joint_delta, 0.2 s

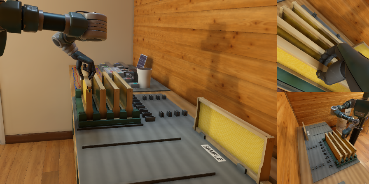R joints 85 7 -102 107 48 -98 117, 469 107 1050, 2 -2 -100, 96 -26 3, 15, tips 15 31 124, 24 61 126, 6 61 125, -10 43 56, -22 42 51. Torso joints 835. Base. Camera 31 -1152 1323, 49 83 -25, 86 -50 3

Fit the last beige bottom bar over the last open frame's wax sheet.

R497498498498498501499486t502519493i498490497m500491496r500500500l500500500 B500500500
